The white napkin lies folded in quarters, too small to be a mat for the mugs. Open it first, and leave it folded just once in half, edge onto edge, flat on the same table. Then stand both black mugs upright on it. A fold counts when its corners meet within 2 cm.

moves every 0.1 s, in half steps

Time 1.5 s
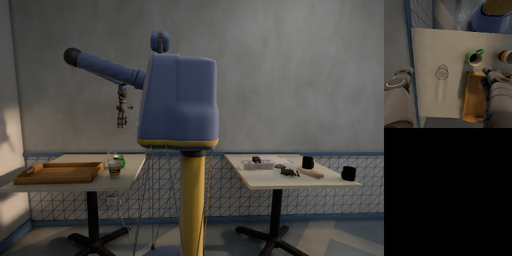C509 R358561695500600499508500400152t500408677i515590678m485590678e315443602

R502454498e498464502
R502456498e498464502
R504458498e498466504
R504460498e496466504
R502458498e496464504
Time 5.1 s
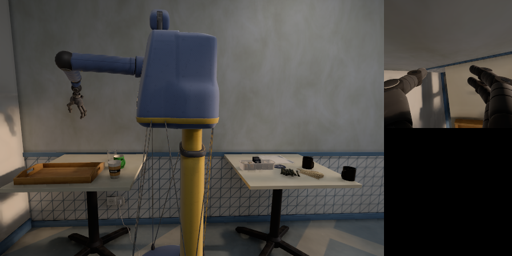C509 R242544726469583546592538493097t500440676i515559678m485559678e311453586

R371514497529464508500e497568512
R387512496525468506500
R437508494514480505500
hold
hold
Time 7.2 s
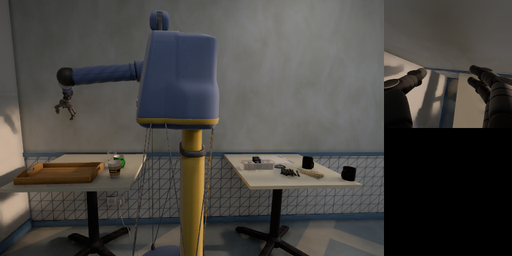C509 R219546726456574551590540519097t500440676i515559678m485559678e312476586

Re509578517
Re510578523
Re512578525
Re514576527
Re514574533
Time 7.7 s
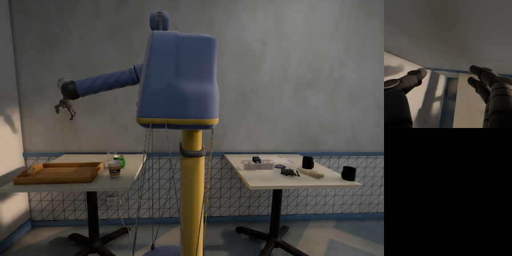C509 R219546726456574551590540519097t500440676i515559678m485559678e316496589

Re515572537
Re517570539
Re517566543
Re519566547
Re519562549
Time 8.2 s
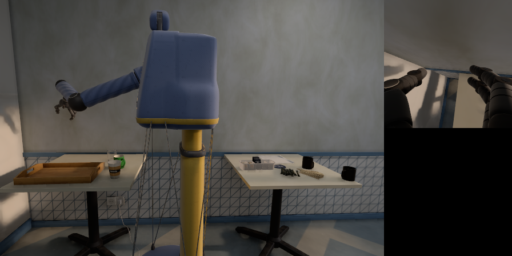C509 R219546726456574551590540518097t500440676i515559678m485559678e321515597

Re520558553
Re520556555
Re522554559
Re522550561
Re522546563
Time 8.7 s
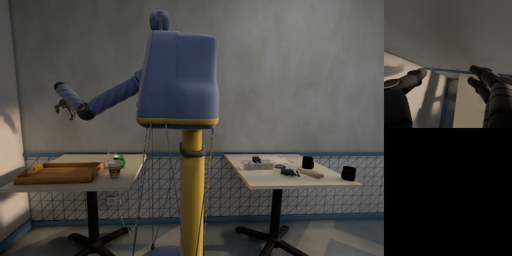C509 R219547726456574551590540518097t500440676i515559678m485559678e327530610

Re523542565
Re523538567
Re523536569
Re523532571
Re525526572
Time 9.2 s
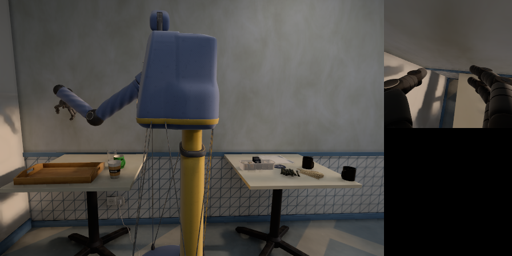C509 R219547726456574552590540518097t500440676i515559678m485559678e334541627

R504494500e525522572
Re523520573
Re523516571
Re525512570
Re522508563
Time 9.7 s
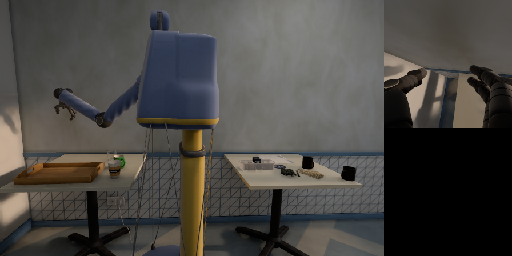C509 R219547726456574552590540518097t500440676i515559678m485559678e342547646

hold
hold
hold
R504492496500498500500
R504494498
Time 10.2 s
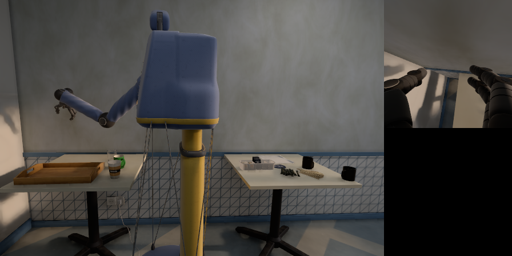C509 R219547726456574551589541519097t500440676i515559678m485559678e344547650

R506496496506498498500
R517504483535484487500e539538515
R530512466565468477500e578572533
R535514453574464473500e589576540
R532506448570466473500e579558541
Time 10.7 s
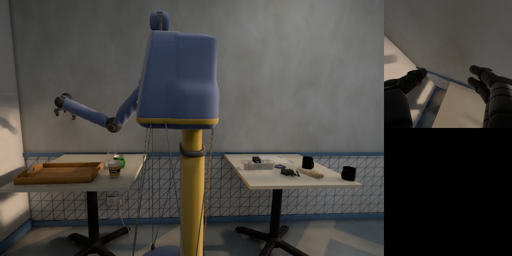C509 R224549720455558568588515546097t500440676i515559678m485559678e357558656

R532506444564470475500e572552519
R532506442562472476500e571562481
R536506435566470473500e579572452
R543502433572470473500e591566482
R549500434574472473500
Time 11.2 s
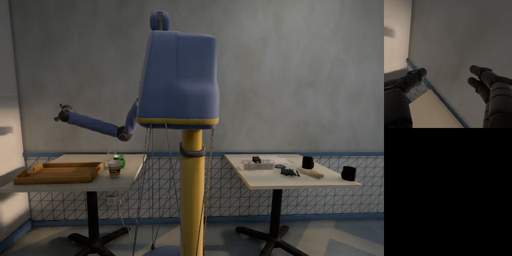C509 R232550705445526579568460561097t500440676i515559678m485559678e377575653

R554502436574474475500
R559504432576474475500
R567506427576474475500e599510595
R569506429573476477500e602510579
R574506435571480479500e605510563
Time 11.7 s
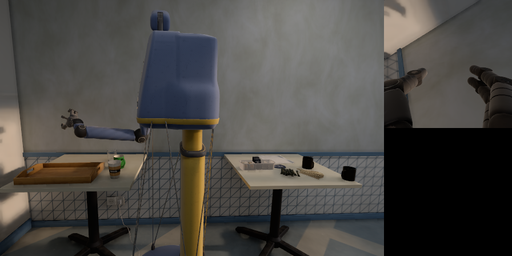C509 R247550687429491570540413529097t500440676i515559678m485559678e404581672

R585506430575480479500e608496579
R601508425579478478500e608474609
R613512426577478481500e607456619
R621512429573480481500e601444617
R633512426571480481500e599432617
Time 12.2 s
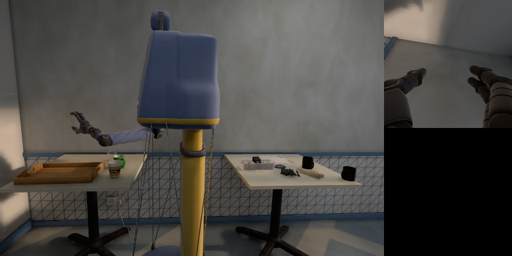C509 R274553667414470542519406472097t500440676i515559678m485559678e433574697

R645514426569480481500e596422615
R648518431565482479500e588416606
R646520440559484480500e579412595
R647526446555484478500e574408587
R649532449552484476500e570406577
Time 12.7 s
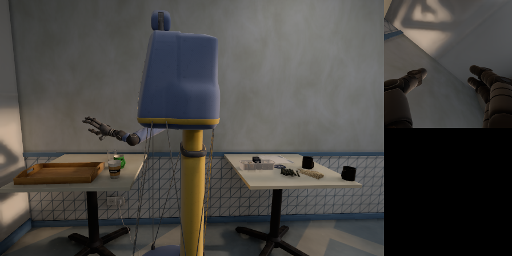C509 R312559649403476511509432427097t500440676i515559678m485559678e457552723

R649536455550486476500e561410568
R638538464545488479500
R585524478527492486500
R531508492
hold
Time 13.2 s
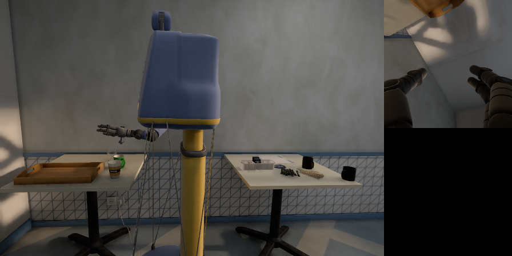C509 R338567641400491498506455411097t500440676i515559678m485559678e468537733

R498498498
hold
hold
R502498496
hold
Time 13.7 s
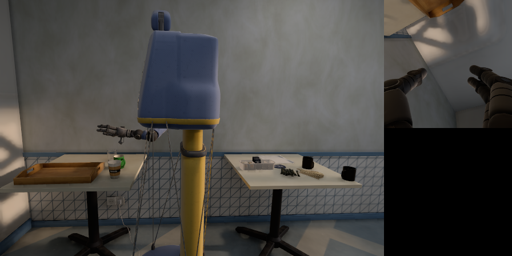C509 R338567641400491498506455411097t500440676i515559678m485559678e468538733

hold
hold
R563522490517494487500
R627548481534490474500
R655558481538488469500e541420541
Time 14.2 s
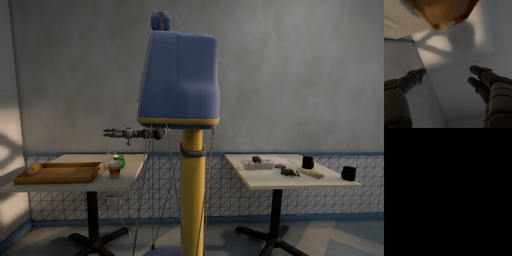C509 R354574638400505493505468405097t500440676i515559678m485559678e473531737

R647560488536488469500
R636562494532488470500
R630564497528490470500
R632566501526490468500
R637572504524490468500
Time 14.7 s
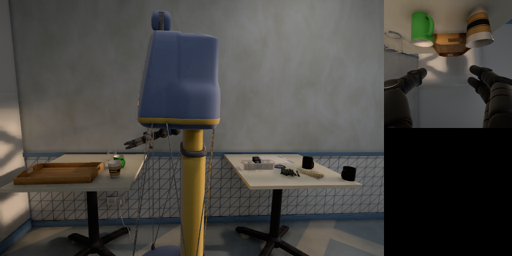C509 R391593637407535488510492401097t500440676i515559678m485559678e483516742

R641576508524490466500e519460513
R645578510524490464500
R647578514521490462500
R653578515521492460500
R660574519521492458500
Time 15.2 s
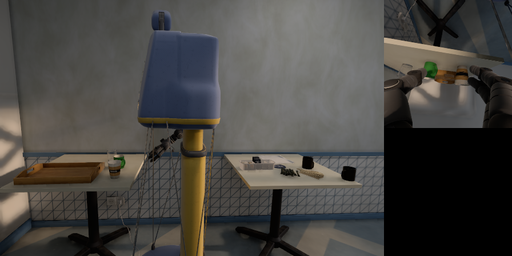C509 R431614640425566490518506402097t500440676i515559678m485559678e491509743

R660568519519492459500
R650556518517492463500
R637542516516492465500e512484503
R642532518515492463500
R650526520515492461500
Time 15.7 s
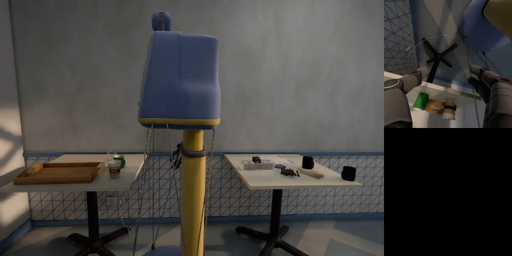C509 R472628644451587496529512405097t500440676i515559678m485559678e498504742

R656516519515492459500
R656506517515492459500
R663494515515488457500
R667484514515486455500
R657474513513486457500e508480503
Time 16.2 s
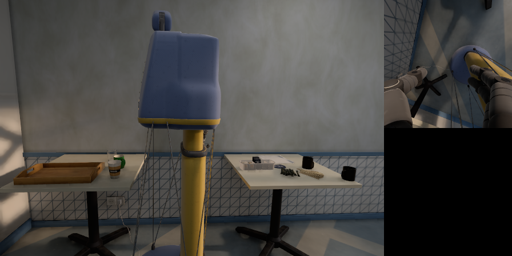C509 R516628648486599504543510410097t500440676i515559678m485559678e506498741

R647468512509484459500
R647460510507480457500
R651450509507476455500
R653442511503470456500
R649438514499466456500
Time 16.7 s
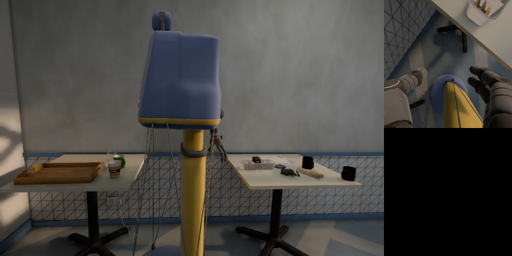C509 R557616651522597509563493423097t500440676i515559678m485559678e510492741

R646434520497462456500
R640432524495458456500
R645432534491452457500
R645434544487448457500e483496509
R640440554485448457500
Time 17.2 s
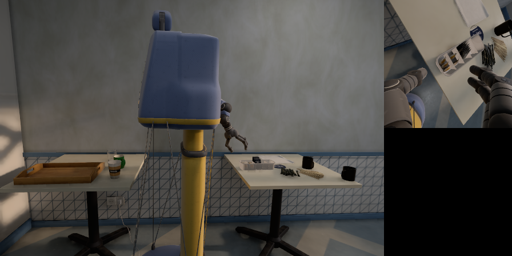C509 R597599660550585517581460457097t500440676i515559678m485559678e510488741

R631448561483448459500
R629458569481446463500
R628468575482446467500
R628482581478446471500
R624494587476446476500
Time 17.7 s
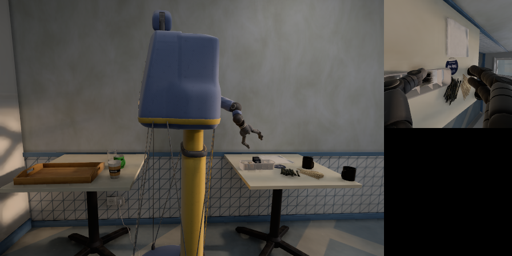C509 R633591680560574531575435508097t500440676i515559678m485559678e513490739

R625506593471444480500
R621518598465444484500
R609528597459442491500
R593534594453442493500
R576540589448440496500
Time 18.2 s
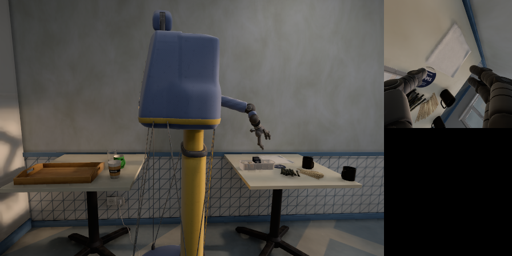C509 R663599705549581532550444566097t500440676i515559678m485559678e524498730

R560542588444440496500
R546538579441444494500
R531536574443446492500
R521532569445448490500e504554474
R514528561449454490500e496570468
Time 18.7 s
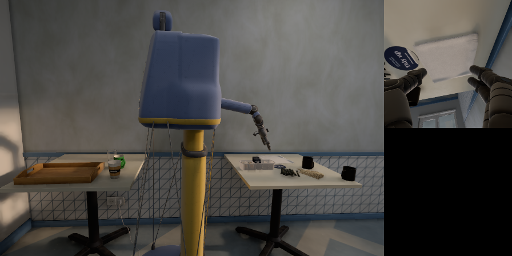C509 R674609724542591508505489599097t500440676i515559678m485559678e530507722

R503520540469472492500e496550478
hold
R498496498500498498500
hold
R500502498
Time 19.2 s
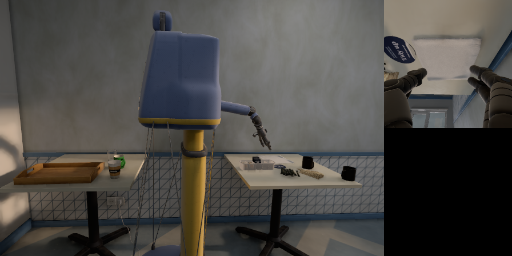C509 R674611727543590503496498600097t500440676i515559678m485559678e529513720

R522524502504500494500
R547550507505500488500
R557564506507500485500
R559562508509500483500
R559560508509500483500
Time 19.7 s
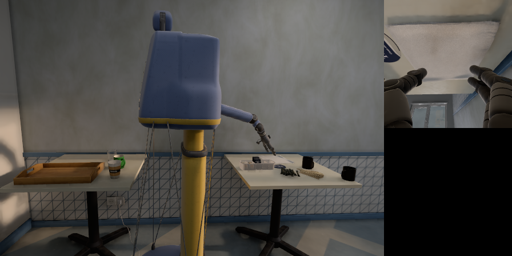C509 R688626730552585506497495600097t500440676i515559678m485559678e537519710

R553556508509500483500
R532540502
R510520499
R498510500
R496510498
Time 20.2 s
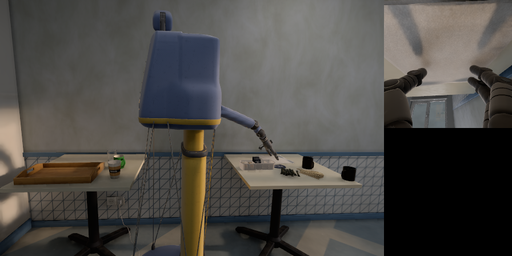C509 R694635731557582509496492600097t500440676i515559678m485559678e545522697

R496510496
R498508496
R496506496
R496500496
hold
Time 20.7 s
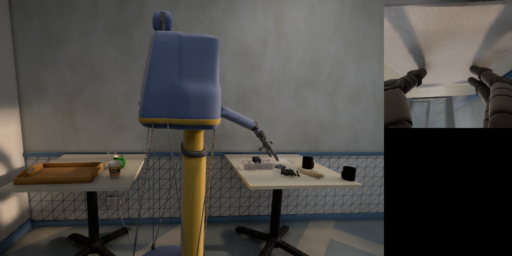C509 R694637731558581508496493600097t500440676i515559678m485559678e547523695

hold
R496502496t500500501
R496506496
hold
Rt500500501
hold
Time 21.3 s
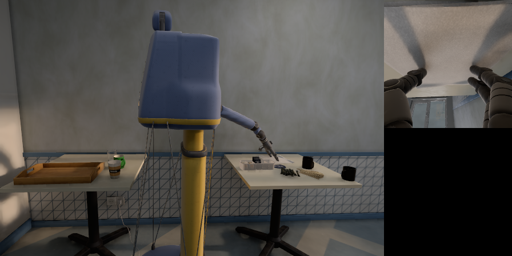C509 R694637731558581507496493600097t500439677i515559678m485559678e548523694

hold
R467506490503500510500
R437506486501498520500
R423508489500498524500t500499500
R423508487500500524500
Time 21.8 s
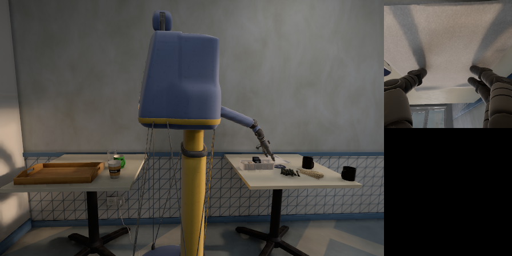C509 R683637729547588507496495600097t500439677i515559678m485559678e542522702

R425508487500502526500
R427508489500502526500
R431508489500500524500
R433508489500500524500
R433508491500502524500
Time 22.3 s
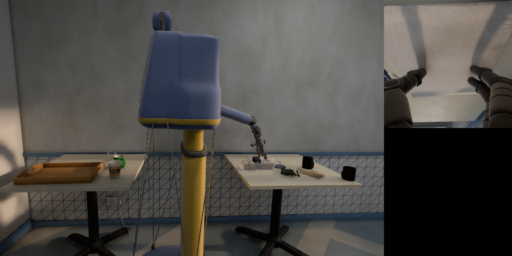C509 R666637727529595505496496600098t500439677i515559678m485559678e537520708

R435510489500502522500
R437508490500504522500
R441508490500510522500
R445510490501524520500
R445508490501536518500t500501500
